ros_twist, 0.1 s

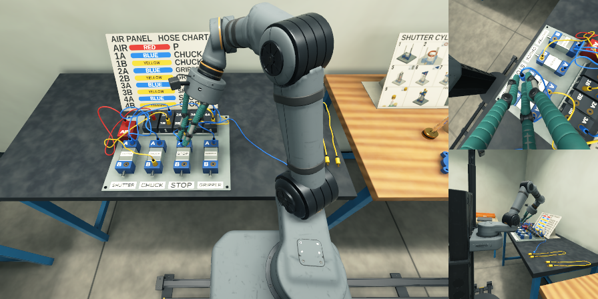R 410 286 178, -40 40 -82, 33 90 27, 16. Base. Head 0 55. Camera 12 169 689, 57 0 -82, 0 -100 0

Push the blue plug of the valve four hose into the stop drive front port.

twist: {linear: {x: -0.005, y: 0.027, z: -0.178}, angular: {x: 0.24, y: 0.29, z: 0.62}}
gripper: {position: 0.000}
cmd_vel: {linear: {x: 0.000, y: 0.000}, angular: {z: 0.00}}
head: {pan: 0.00, tilt: 0.00}
